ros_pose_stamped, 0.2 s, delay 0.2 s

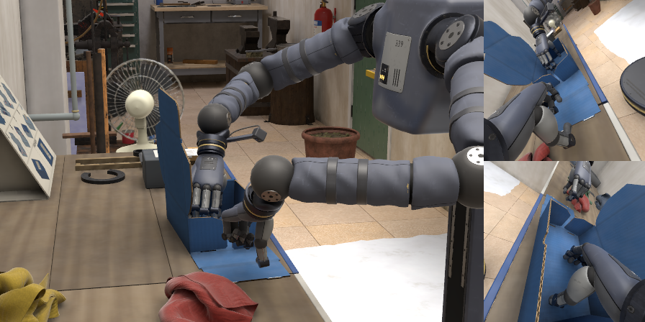R 492 -43 836, 2 1 -100, 35 94 1, 80, tips 15 -2 124, 21 94 125, 5 92 125, -13 95 121, -28 96 107. L 481 248 857, 2 -12 -99, -10 99 -12, 30, tips 16 -16 107, 16 -78 107, 6 -44 74, -10 -40 66, -21 -39 59. Base. Camera 817 1547 1372, -23 -94 -24, -97 24 0
right_pose: {position: {x: 0.4921, y: -0.0427, z: 0.8364}, orientation: {x: 0.177, y: 0.984, z: 0.005, w: 0.007}}
right_gripper: {position: 0.0801}
right_thumb: {thumb_x: 0.0154, thumb_y: -0.0022, thumb_z: 0.1241}
right_index: {index_x: 0.0210, index_y: 0.0941, index_z: 0.1254}
right_middle: {middle_x: 0.0045, middle_y: 0.0919, middle_z: 0.1249}
right_ring: {ring_x: -0.0128, ring_y: 0.0947, ring_z: 0.1213}
right_little: {little_x: -0.0276, little_y: 0.0955, little_z: 0.1068}
left_pose: {position: {x: 0.4814, y: 0.2480, z: 0.8569}, orientation: {x: -0.052, y: 0.997, z: -0.061, w: 0.006}}
left_gripper: {position: 0.0297}
left_thumb: {thumb_x: 0.0157, thumb_y: -0.0161, thumb_z: 0.1068}
left_index: {index_x: 0.0159, index_y: -0.0780, index_z: 0.1074}
left_middle: {middle_x: 0.0060, middle_y: -0.0435, middle_z: 0.0742}
left_ring: {ring_x: -0.0098, ring_y: -0.0398, ring_z: 0.0659}
left_little: {little_x: -0.0215, little_y: -0.0389, little_z: 0.0593}
base: {forward: 0.0000, left: 0.0000, turn_left: 0.000}

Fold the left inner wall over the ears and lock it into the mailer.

right_pose: {position: {x: 0.4907, y: -0.0452, z: 0.8190}, orientation: {x: 0.175, y: 0.985, z: 0.000, w: 0.000}}
right_gripper: {position: 0.0774}
right_thumb: {thumb_x: 0.0144, thumb_y: 0.0058, thumb_z: 0.1251}
right_index: {index_x: 0.0210, index_y: 0.0940, index_z: 0.1248}
right_middle: {middle_x: 0.0035, middle_y: 0.1025, middle_z: 0.1264}
right_ring: {ring_x: -0.0128, ring_y: 0.0948, ring_z: 0.1213}
right_little: {little_x: -0.0275, little_y: 0.0953, little_z: 0.1068}
left_pose: {position: {x: 0.4852, y: 0.2470, z: 0.8297}, orientation: {x: -0.054, y: 0.997, z: -0.062, w: 0.004}}
left_gripper: {position: 0.0292}
left_thumb: {thumb_x: 0.0156, thumb_y: -0.0164, thumb_z: 0.1064}
left_index: {index_x: 0.0157, index_y: -0.0781, index_z: 0.1074}
left_middle: {middle_x: 0.0060, middle_y: -0.0435, middle_z: 0.0743}
left_ring: {ring_x: -0.0098, ring_y: -0.0397, ring_z: 0.0660}
left_little: {little_x: -0.0213, little_y: -0.0389, little_z: 0.0593}
